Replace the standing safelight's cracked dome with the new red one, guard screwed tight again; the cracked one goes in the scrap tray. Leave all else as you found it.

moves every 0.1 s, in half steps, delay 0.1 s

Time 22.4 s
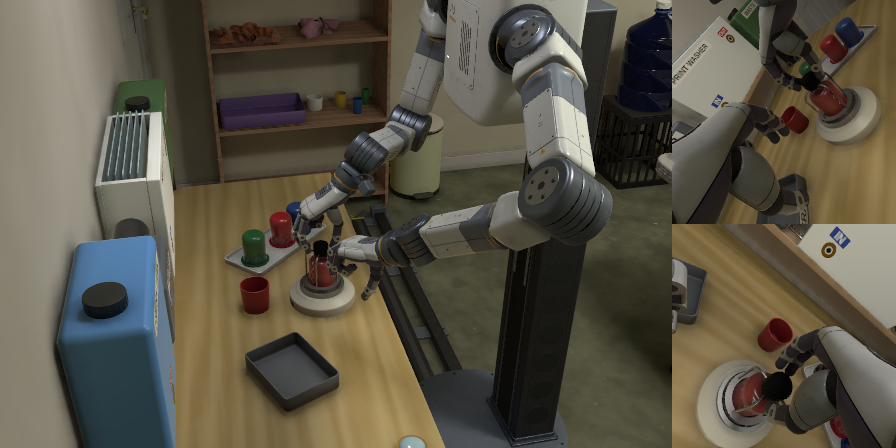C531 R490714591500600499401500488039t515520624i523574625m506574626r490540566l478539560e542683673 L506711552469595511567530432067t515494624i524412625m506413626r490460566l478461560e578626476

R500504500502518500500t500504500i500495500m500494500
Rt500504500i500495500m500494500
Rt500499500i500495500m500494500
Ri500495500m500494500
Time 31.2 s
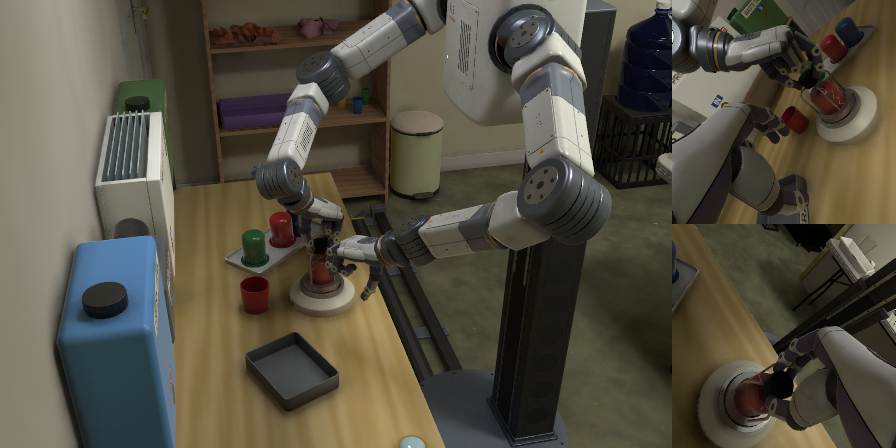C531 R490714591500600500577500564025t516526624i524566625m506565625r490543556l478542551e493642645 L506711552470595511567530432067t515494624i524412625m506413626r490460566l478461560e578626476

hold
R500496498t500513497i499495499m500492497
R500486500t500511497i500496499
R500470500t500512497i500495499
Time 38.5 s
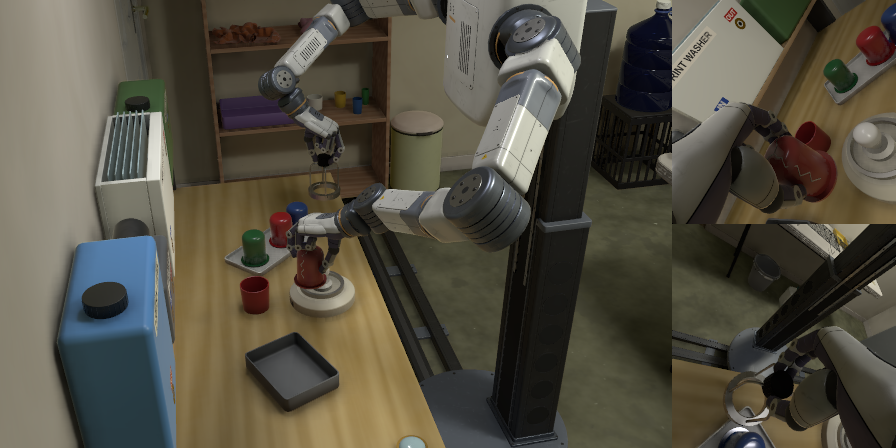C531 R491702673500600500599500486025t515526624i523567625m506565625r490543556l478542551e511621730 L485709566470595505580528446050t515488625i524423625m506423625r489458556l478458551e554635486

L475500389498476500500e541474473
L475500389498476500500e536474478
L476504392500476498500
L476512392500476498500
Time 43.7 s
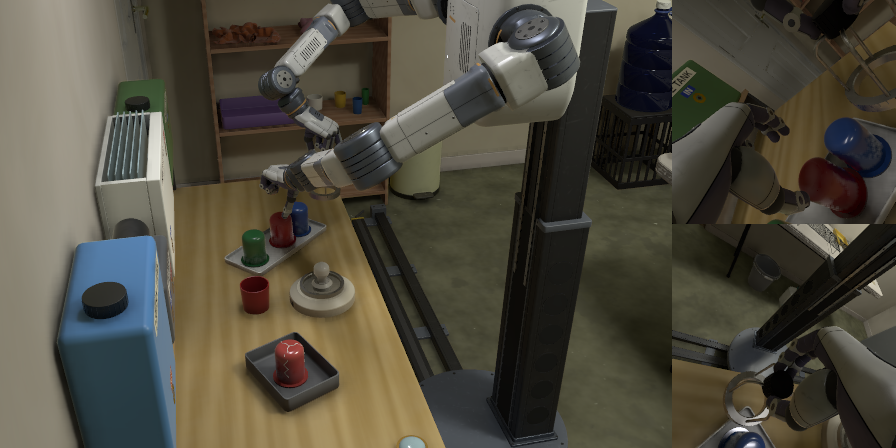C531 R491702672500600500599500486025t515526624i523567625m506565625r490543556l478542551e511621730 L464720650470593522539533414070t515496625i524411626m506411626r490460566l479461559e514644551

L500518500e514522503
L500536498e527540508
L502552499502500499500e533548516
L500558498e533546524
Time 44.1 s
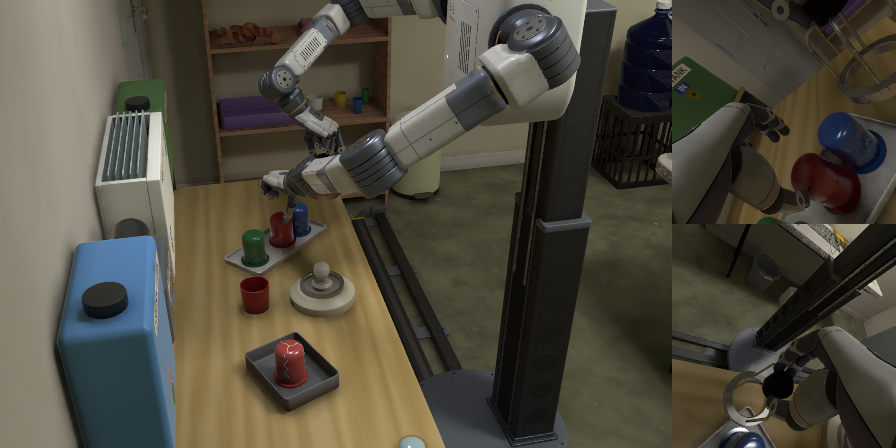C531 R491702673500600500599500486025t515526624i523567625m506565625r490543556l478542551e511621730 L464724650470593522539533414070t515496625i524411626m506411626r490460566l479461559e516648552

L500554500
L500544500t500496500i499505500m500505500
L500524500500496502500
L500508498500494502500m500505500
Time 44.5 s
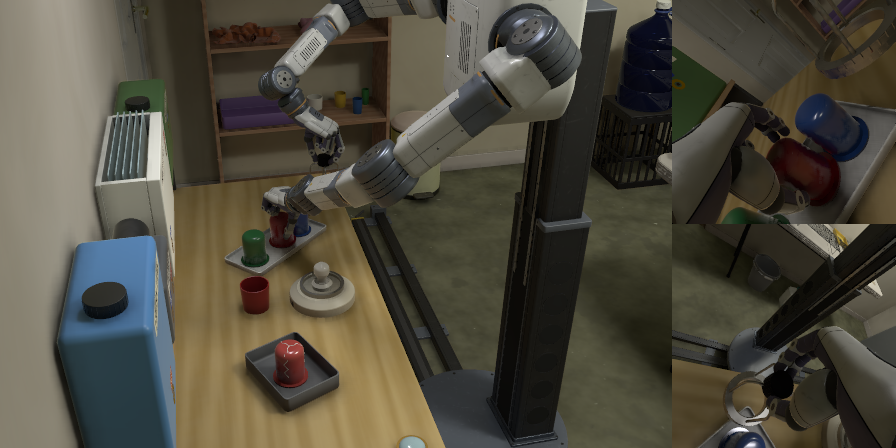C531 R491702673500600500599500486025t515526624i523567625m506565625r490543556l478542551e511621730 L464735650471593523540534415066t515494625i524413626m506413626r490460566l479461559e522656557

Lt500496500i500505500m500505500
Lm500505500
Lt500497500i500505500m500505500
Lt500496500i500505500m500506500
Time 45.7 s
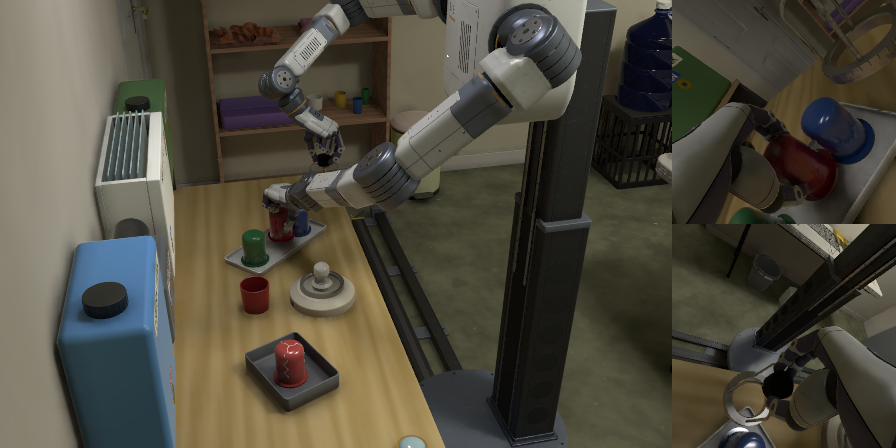C531 R491702673500600500599500486025t515526624i523567625m506565625r490543556l478542551e511621730 L464731650469593522542534416050t516488624i523423625m506423625r490460562l479461556e523656556

L500428500r500500497l500500498e481474467
L500430500t500481497l500500498e480470471
L500442500r500499497l500499498e480470479
L500458500e485476486
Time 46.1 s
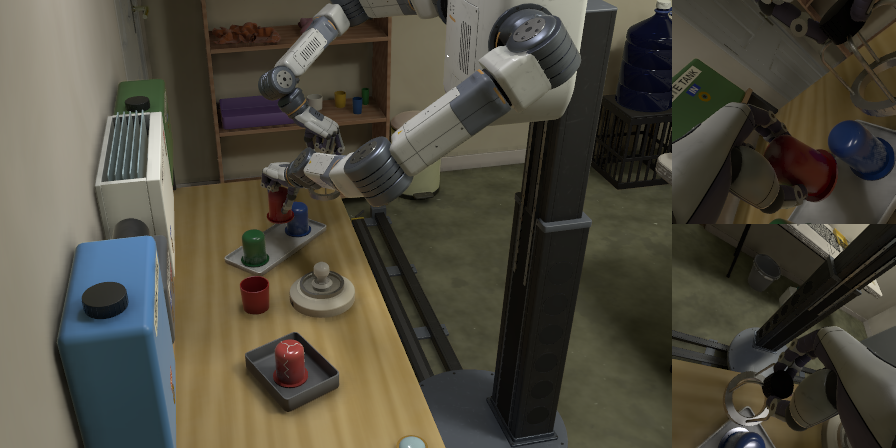C531 R491702673500600500599500486025t515526624i523567625m506565625r490543556l478542551e511621730 L464716650469593522542534416050t515488624i524423625m506424625r490460559l479460554e518650549

L500478500e491486494
L500492500r500499498l500499498e496496499
Rt500516496i500496499
hold
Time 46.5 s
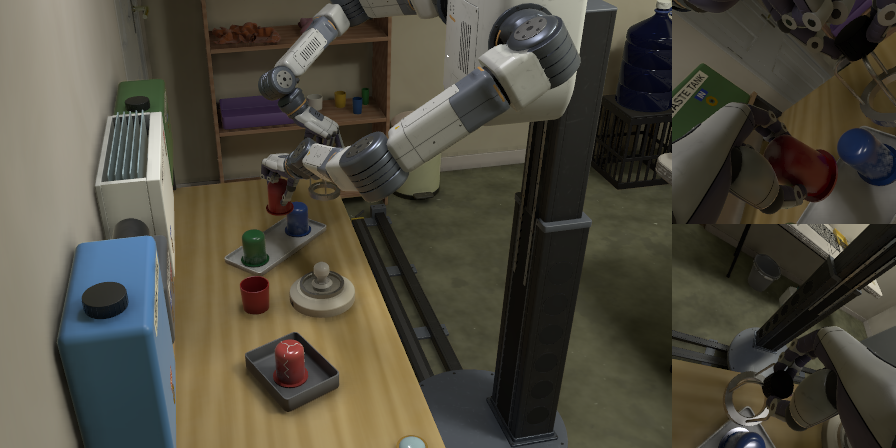C531 R491702673500600500599500486025t515526624i523567625m506565625r490543556l478542551e511621730 L464712650469593522542534416050t515488624i524423625m506424625r490459557l478459552e516647547

Lr500498499
L504498493
L512496476500496500500
L522494452498494500500
L532490427499492498500
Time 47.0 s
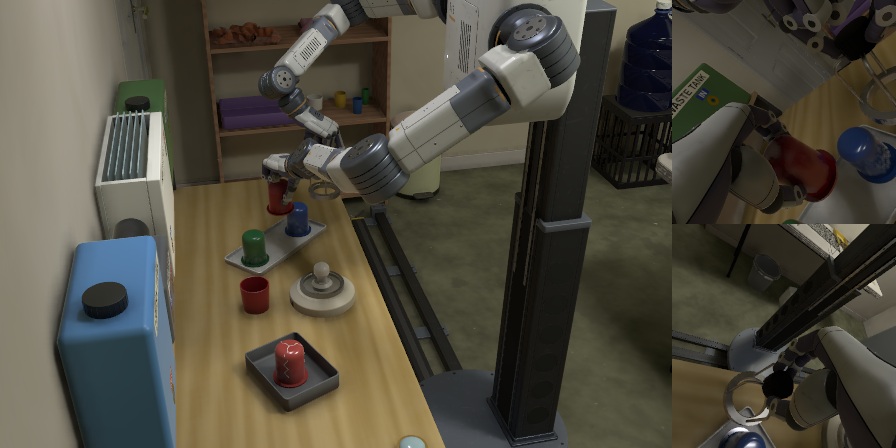C531 R491702673500600500599500486025t515526624i524567625m506565625r490543556l478542551e511621730 L465712648469593522542534416050t515488624i524423625m506424625r490457556l478459551e517648544

L540488409499490498500
L544488402498488500500
L546488400498488500500
L546492400498488500500e557500409
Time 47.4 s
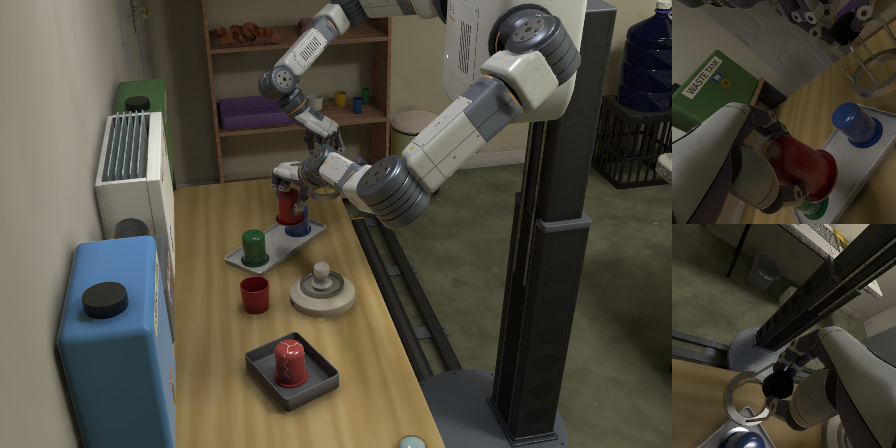C531 R491702673500600500599500486025t515526624i524567625m506565625r490543556l478542551e511621730 L472709631468593518549532419050t515488624i524423625m506424625r490457556l478459551e525651526

L544496400499488498500e560496413
L544500402499488498500e567494419
L544504402498488500500e571492424
L543504405498488500500e572488431
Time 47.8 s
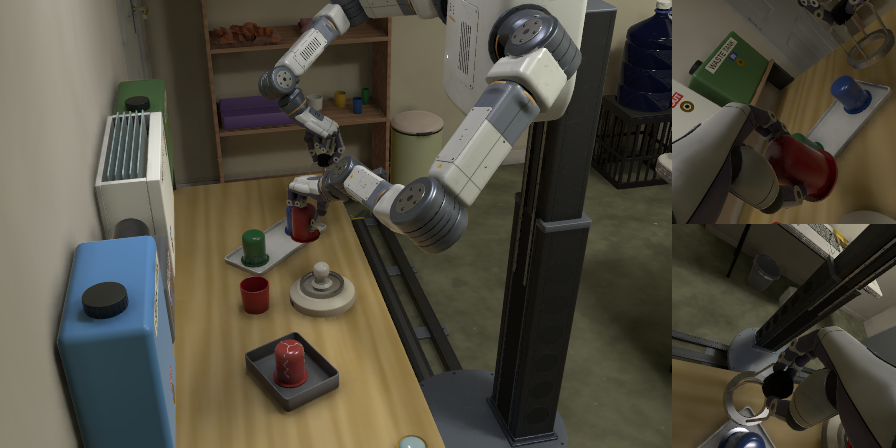C531 R491702673500600500599500486025t515526624i524567625m506565625r490543556l478542551e511621730 L482708609468594515556531423050t515488624i524423625m506424625r490457556l478459551e538651508

L538506419499490498500e563488443
L529506439e549488458
L515504464500496500500t502481498e528492478
L506502485
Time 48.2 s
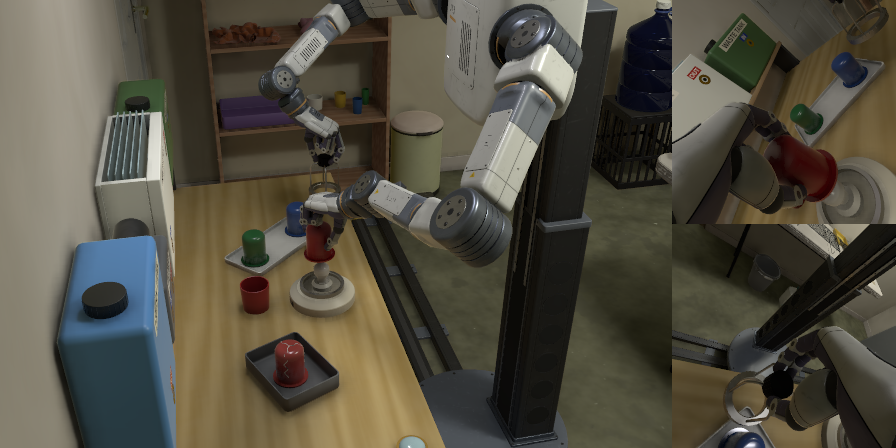C531 R491702672500600500599500486025t515526624i524567625m506565625r490543556l478542551e511621730 L490709592467594512561530427050t515488624i524423625m506424625r490457556l478459551e552648495

hold
hold
hold
L500516500498500500500
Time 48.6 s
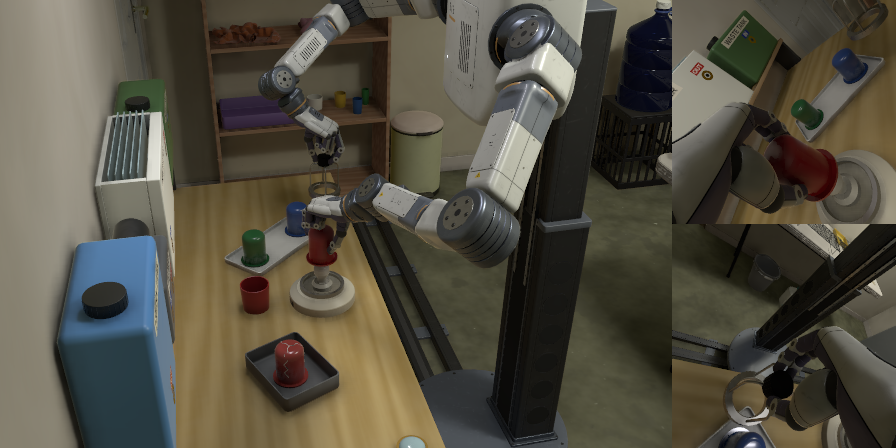C531 R491702673500600500599500486025t515526624i524567625m506565625r490543556l478542551e511621730 L490709590467594511562530428050t516488625i524423625m506424625r490457556l478459551e553648494

L500534500
L501548502498500500500
L500554502498500500500
L500556500498500500500
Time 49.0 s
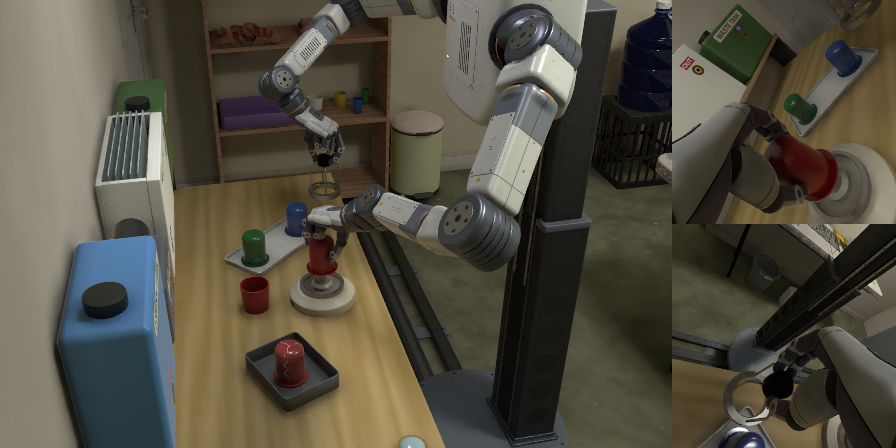C531 R491702673500600500599500486025t515526624i524567625m506565625r490543556l478542551e511621730 L490717590468594510562529427050t516488625i524423625m506424625r490457556l478459551e554651496

L500554500498500500500
L502542500t500481497m500508498
L502528500
L500514498
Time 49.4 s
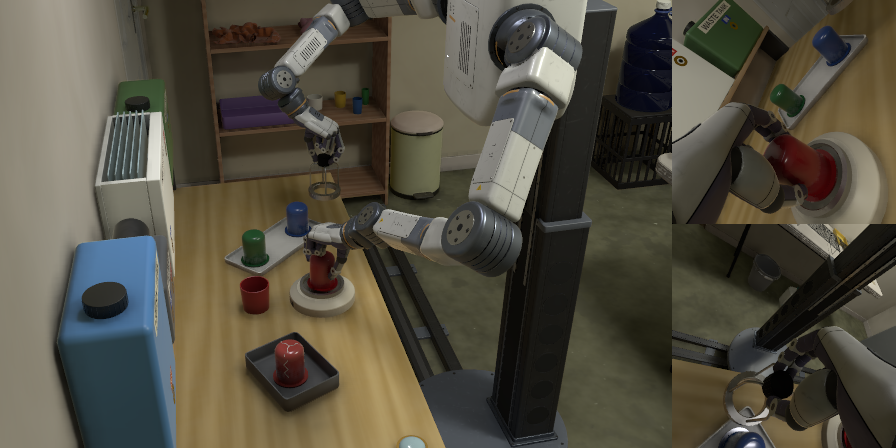C531 R491702673500600500599500486025t515526624i524567625m506565625r490543556l478542551e511621730 L490727591468594509562528427049t516488624i524423625m506424625r490457556l478459551e556656500

hold
hold
R500496484500496500500 L500500498500498500500t500486498i500507499m500506499
R501492463500490500500 L500500498500494500500t500495500i500502500m500502500
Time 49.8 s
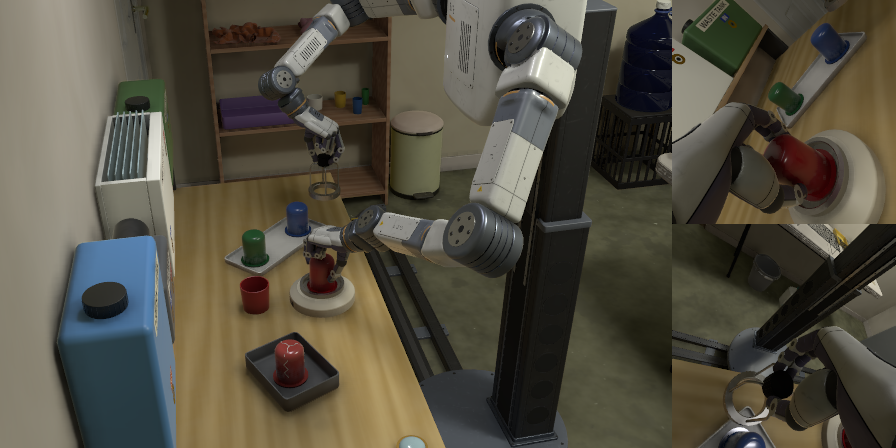C531 R491702672500600500599500486025t515526624i524567625m506565625r490543556l478542551e511621730 L490728591468594509562528427049t516487624i524423625m506423625r490457556l478459551e557657501

R501486436500482500500 Lt500501500i500499500m500499500
R499482418502476500500 L502498500t500503500i500497500m500497500
R498480403502472500500e441512428 L500480500t500505500i500495500m500496500
R499478399500472500500e439510418 L500458498t500509500i500489500m500488500r500502504l500500503
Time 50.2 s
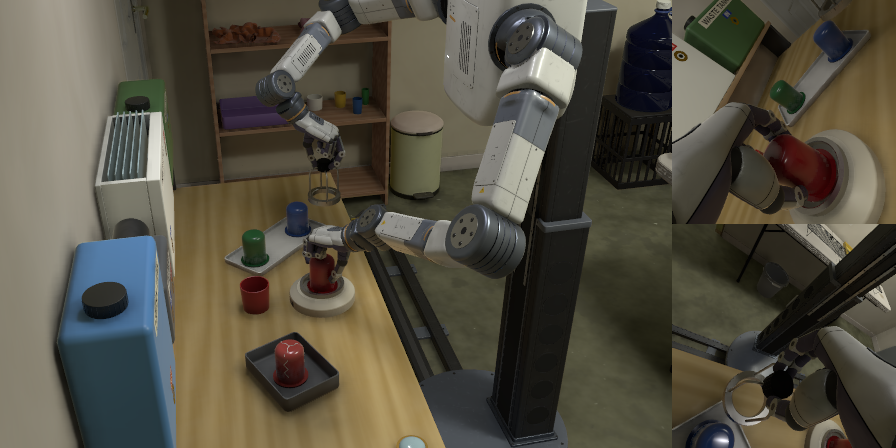C531 R491699659500600501600500500025t515526624i524567625m506565625r490543556l478542551e504624722 L490728591468594508564528429055t516490624i524420625m506421625r490457556l478459551e558658501

R500480397500470500500e442512408 L501428494t499506500i500491500m500490500l500501503
R500484397500470500500e447514401 L508414485t499502500i500495500m500494500r500502507l501502506
R500486395500470500500e453512394 L519434453r500500504l500501503
R500488395500470500500e459510387 L533468415502498499500r500500504
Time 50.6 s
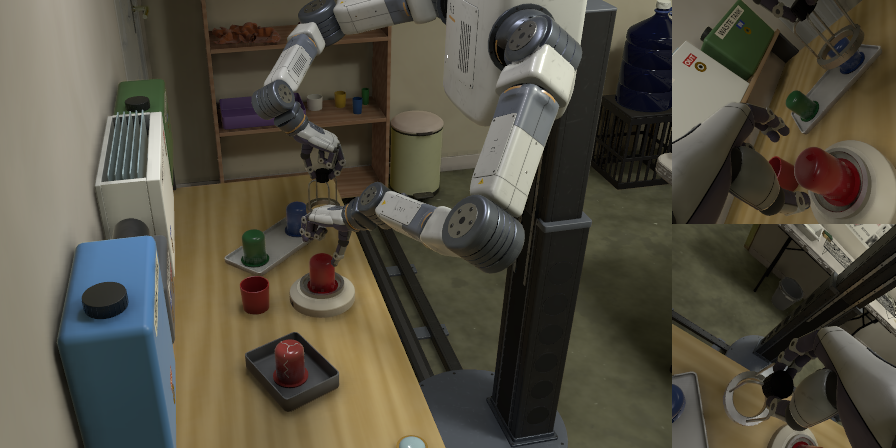C531 R491696637500600501598500521025t515526624i524567625m506565625r490543556l478542551e492626704 L491713588467594508564529429071t515496625i524411625m506411625r490459562l478460555e556651496

R501490393500470500500e466506385 L541492395503496497500l500500502
R503494394502470500500 L544500391503498497500r500500502
R500496395502470500500 L543502397503498497500r500500502
R500500397500468500500 L538502402502498499500l501500502
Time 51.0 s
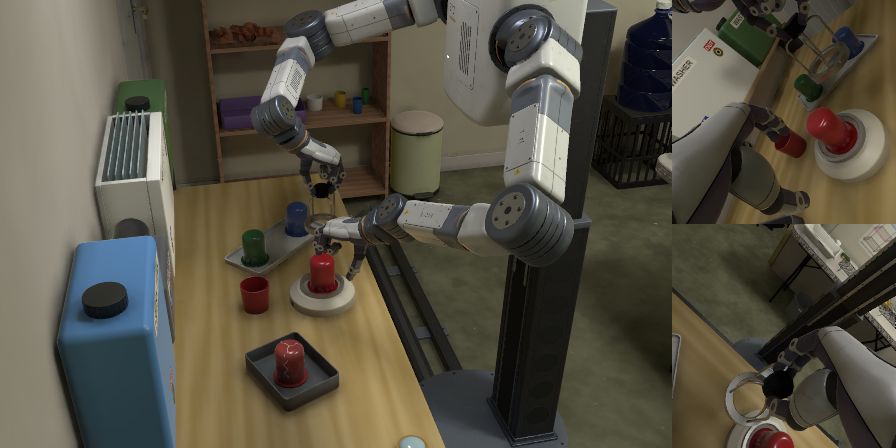C531 R491694615500600502591499542025t515526624i524567625m506565625r490543556l478542551e484628680 L500711567469595509566529430070t515496625i524411626m506411625r490459565l478460558e569640483

R499500401500470502500 L530502425502498499500r500501501
R501502408500474502500 L521502445
R501500428500480500500 L511500472
R499500451500486500500e510492441
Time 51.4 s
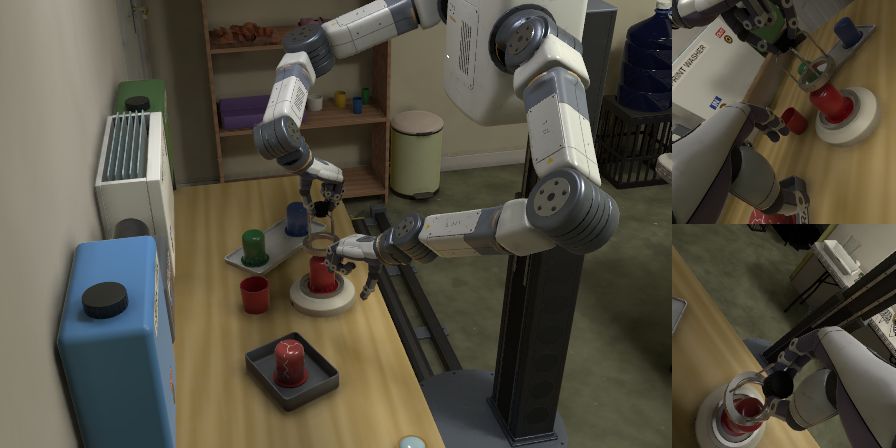C531 R491694595500600502580499560025t515526624i524567625m506565625r490543556l478542551e485629655 L505711552470595510567529432070t515496625i524411626m506411625r490460566l479460559e582631477

R499500479500492500500
R499500496
hold
hold
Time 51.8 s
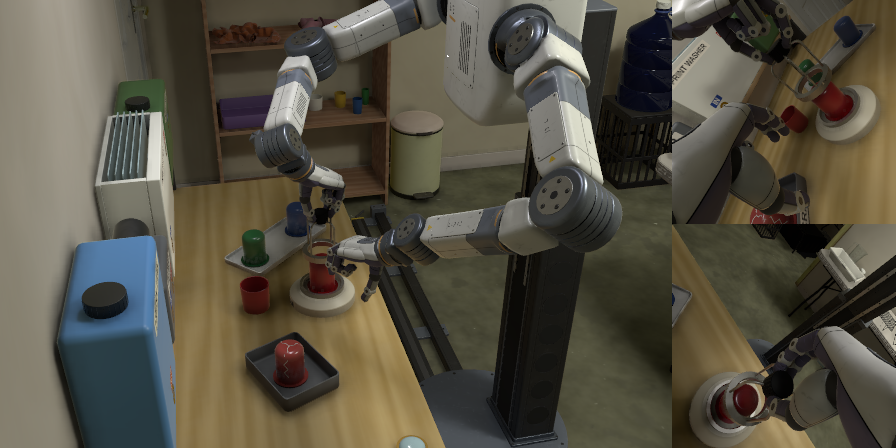C531 R491695590500600503577499564025t515526624i524567625m506565625r490543556l478542551e486628647 L506711552470595510567529432070t515496625i524411626m506411625r490460566l479460559e583630477

hold
R498518500498500500500
R496538499496500499500
R498554500 L500500500
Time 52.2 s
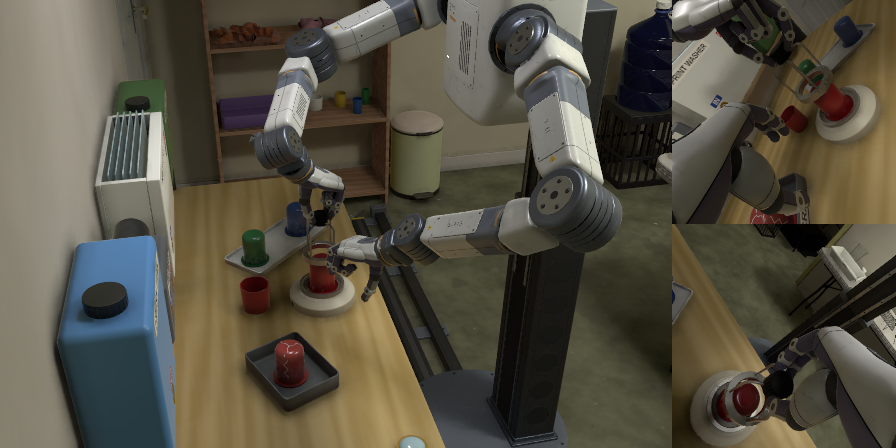C531 R490697590500600502577499564025t515526624i524567625m506565625r490543556l478542551e486629647 L506711552470595510567529432070t515496625i524411626m506411625r490460566l479460559e583630477

R500558500
R502562500
R500556498
R500542498
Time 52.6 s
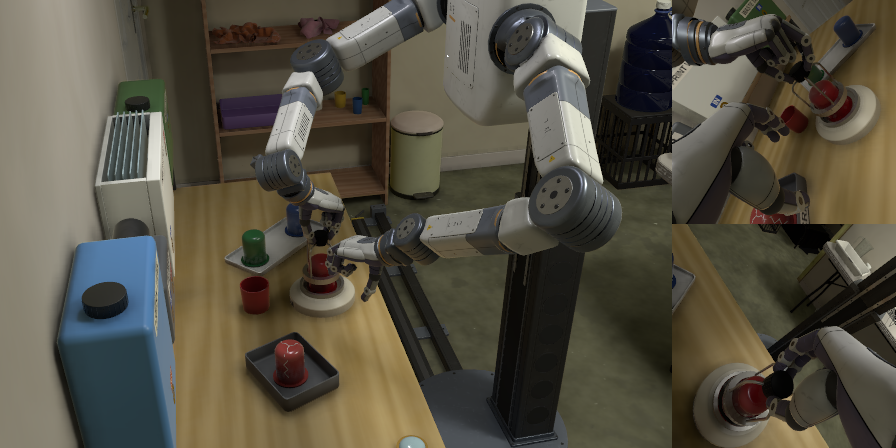C531 R490710590500600501577499564025t515526624i524567625m506565625r490543556l478542551e490635645 L506711552470595510567529432070t515496625i524411626m506411625r490460566l479460559e583630477

R500524500e512522495
R500512500e508518500
R500506500
hold
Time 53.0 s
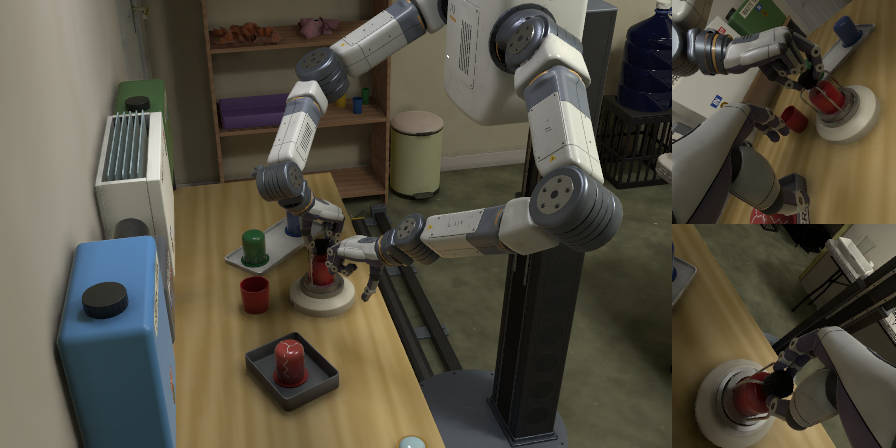C531 R490714590500600501577499564024t516527624i524567625m506566625r490543556l478542551e492639643 L506711552470595510567529431070t515496625i524411626m506411625r490460566l479460559e583630477

hold
R500506500500526500500
R500506500500554500500
R500506500500578502500
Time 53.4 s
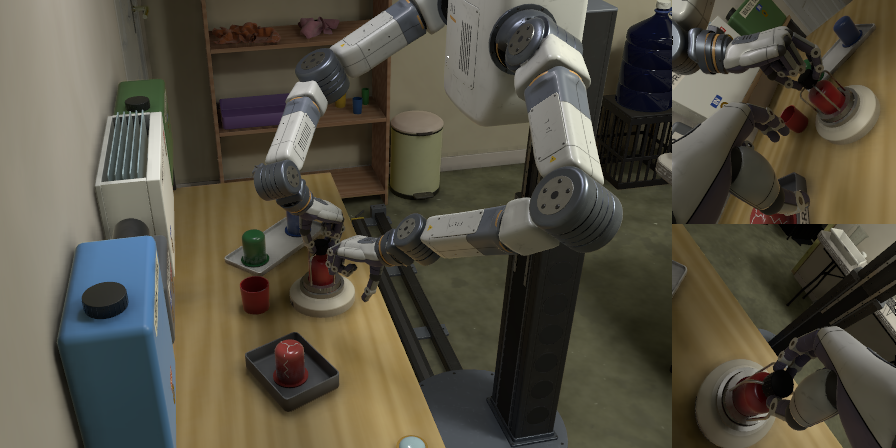C531 R490714590500600501584499554024t515527624i524567625m506566625r490543556l478542551e492640644 L506711552470595510567529432070t515496625i524411626m506411625r490460566l479460559e583630477

R500506498500594502500e497522571
R500506498500602500500
R500506498500606500500t501516496
R500506500500606502500e511524601
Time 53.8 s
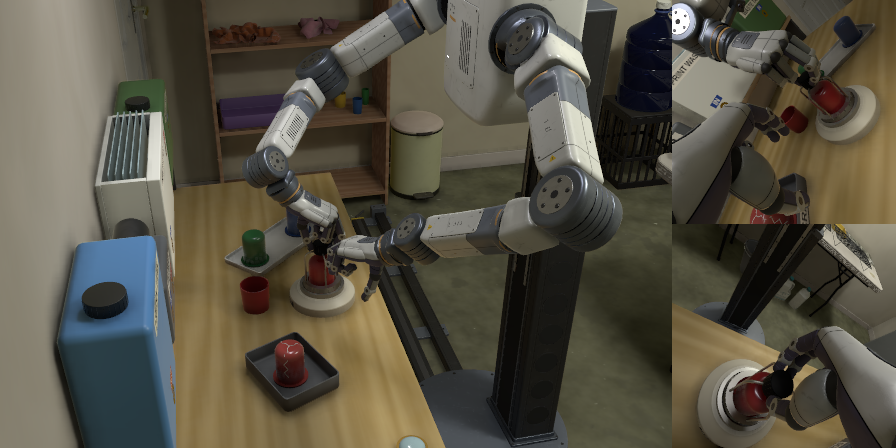C531 R490714590500600501600500491024t515526624i524567625m506565625r490543556l478542551e492644658 L506711552470595510567529432070t515496625i524411626m506411625r490460566l479460559e583630477

R502506500500606502500
R502506499500606502500
R500506498500604502500
R500506500500602502500
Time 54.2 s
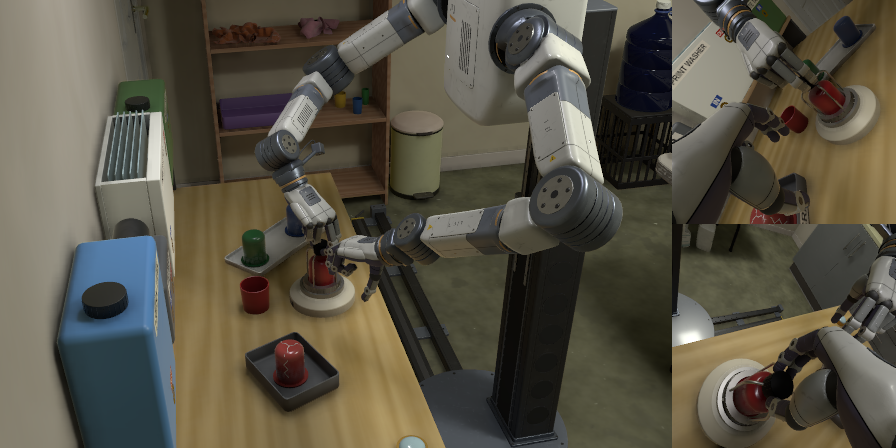C531 R490714590500600502566502425025t515525624i524566624m506565625r490543556l478542551e495649678 L506711552470595510567529432070t515496625i524411626m506411625r490460566l479460559e583630477

R502506500500600500500
R502506499500596500500e544532549
R502506499500596500500
R502506499500596502500
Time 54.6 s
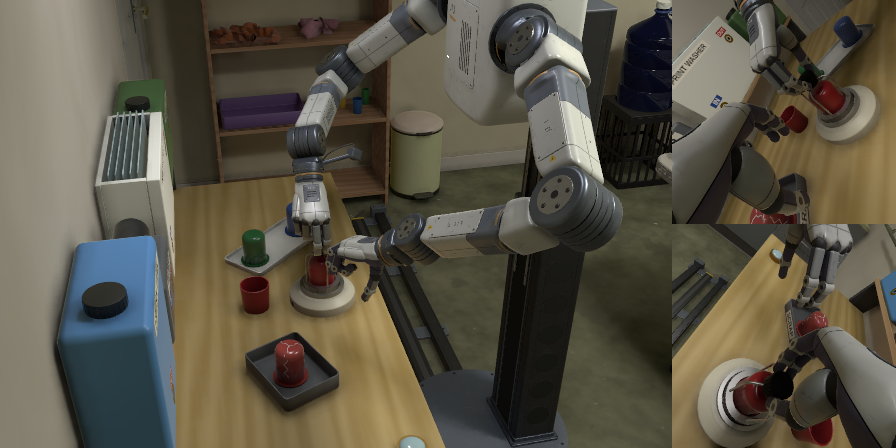C531 R490714590500600502502502400025t515525624i524566624m506564625r490543556l478542551e502653692 L506711552470595510567529432070t515496625i524411626m506411625r490460566l479460559e583630477

R502506499501602502500t502518495
R502506499501606502500
R503506497502608500500
R503506497500608500500
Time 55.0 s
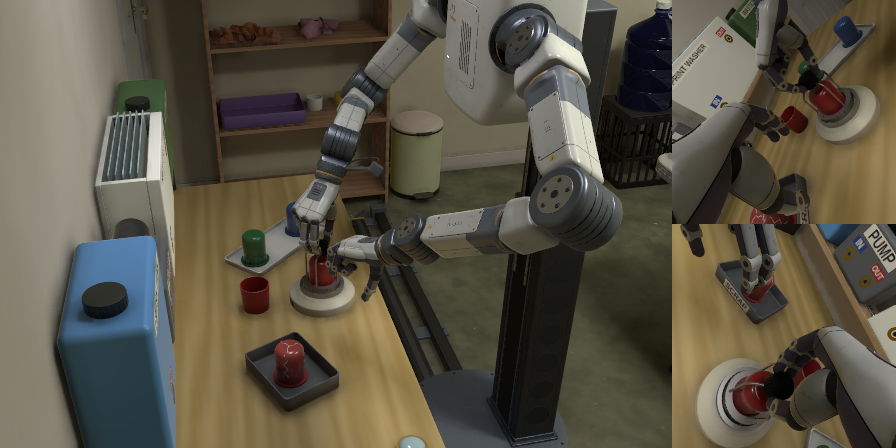C531 R490714590500600502435501424025t514525624i524566624m506565625r490543556l478542551e516666692 L506711552470595510567529432070t515496625i524411626m506411625r490460566l479460559e583630477

R503506497500606500500
R503506497502596500500t504518495i499498500
R503506497502580500500e543528422
R503506497502552500500
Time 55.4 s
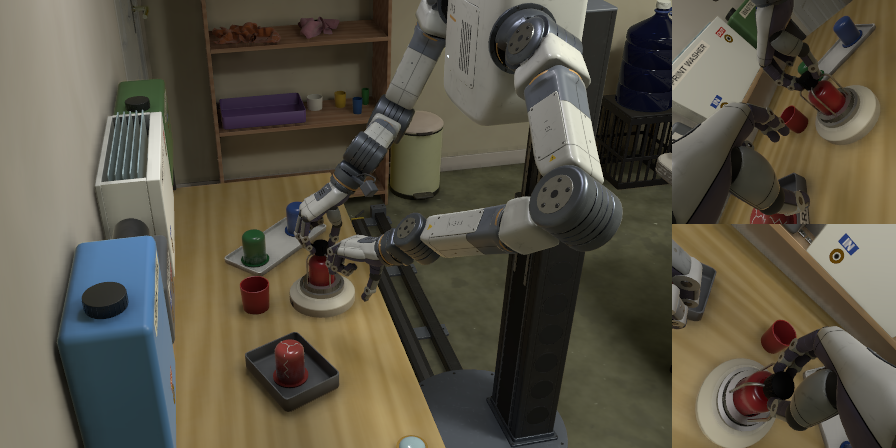C531 R490714590501600501401501484025t514526624i524566625m506565625r490543556l478542551e532679676 L506711552470595510567529431070t515496625i524411626m506411625r490460566l479460559e583630477

R503506497502524500500
hold
hold
hold
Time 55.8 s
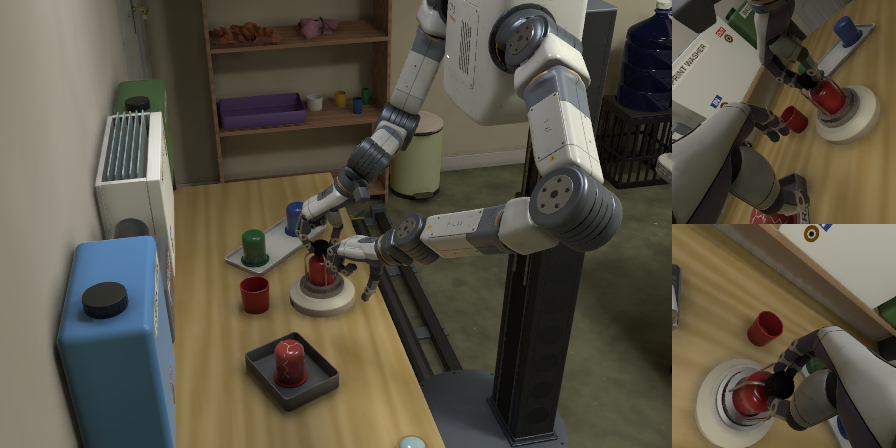C531 R490714591500600501400500501025t514526624i523566625m506565625r490543556l478542551e535680670 L506711552470595510567529431070t515496625i524411626m506411625r490460566l479460559e583630477

R501504496500496498500t503512497m500492497 Lt500496500i500505500m500505500
R501500496500492498500t501503499i500499500m500498499
R500496498499478498500t500499500i500501500m500501500 Lt500496500m500505500
R500494498499462498500t499497500i500504500m500503500 Lt500496500i500505500m500505500
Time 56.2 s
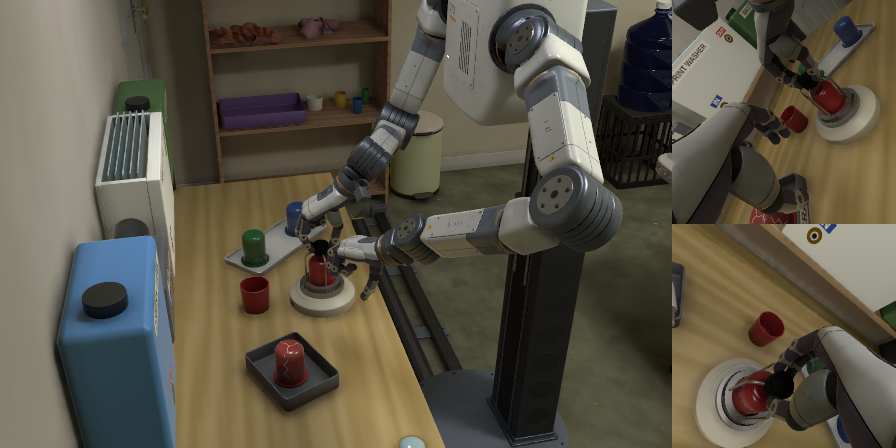C531 R490714591500600502400500497026t515525624i523567625m506566626r490543556l478542551e535680670 L506711552470595510567529432063t515493625i524415626m506415625r490460566l479460559e583630477

R500494500499432498500t500495500i500506500m500506500r500500501 Lt500496500i500505500m500505500
R500496500500406498500t500495500m500508499r500499502l500500503e439458584 Lt500496500i500505500m500505500
R500498502500394498500t501497500r500498506l501498505 Lt500496500i500505500m500505500
R498500501499390498500m500502500r500499504l501497504 Lt500496500i500505500m500505500
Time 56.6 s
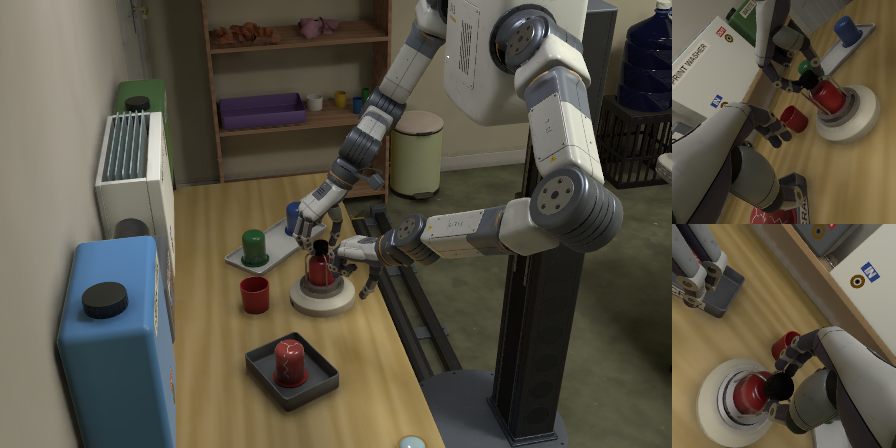C531 R490713590500600503416502446038t514520624i523573625m506573625r490542557l478542552e527676682 L506711552470595510567529432052t515488625i524421626m506421626r490460566l479460559e583630477

R500500502497392497500r500499506l501498504 Lt500496500i500505500m500505500
R500498502497390497500r500499505l500500503 Lt500496500i500506500m500505500
R500498502499396498500 Lt500496500i500506500m500505500
R496498501499402498500l500500502 Lt500495500i500506500m500505500
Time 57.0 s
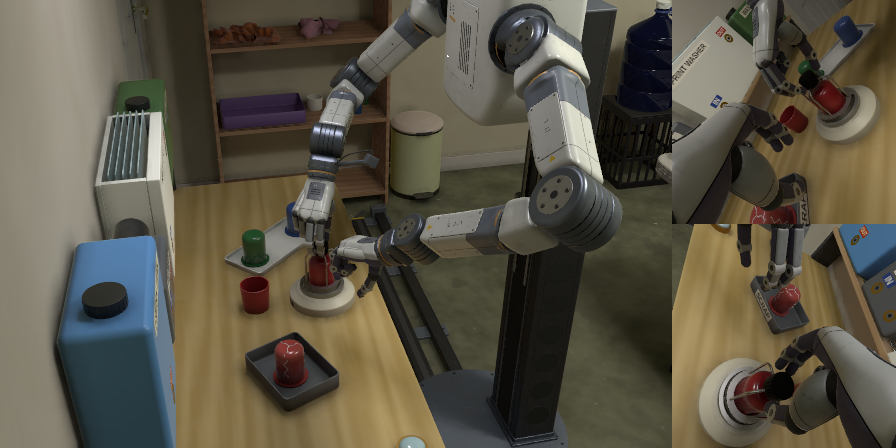C531 R490714590500600502479502402039t515520624i523573625m506574625r490540564l478540558e511661694 L506711552470595510567529432041t515484625i524428626m506427626r490460566l479460559e583630477

R498500500499406496500r500500501 Lt500495500i500506500m500505500
R498498500499404496500e448456453 Lt500495500i500506500m500506500
R500498500499402498500 Lt500495500i500506500m500506500
R498498500499398498500 Lt500495500i500506500m500506500
